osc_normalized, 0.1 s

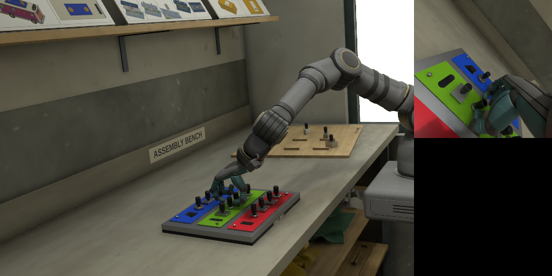R 423 435 33, 5 0 -100, 100 0 5, 14, tips 14 20 90, 15 57 91, 6 36 58. Base. Camera -134 1381 433, 52 -83 -21, -85 -51 -10

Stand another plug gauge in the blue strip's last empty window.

[-0.003, -0.001, 0.039, 0.000, 0.000, 0.000, 0.69, 0.000, 0.000, 0.000, 0.000, 0.000, 0.000, 0.000, -0.002, 0.008, 0.000, 0.000, 0.000]
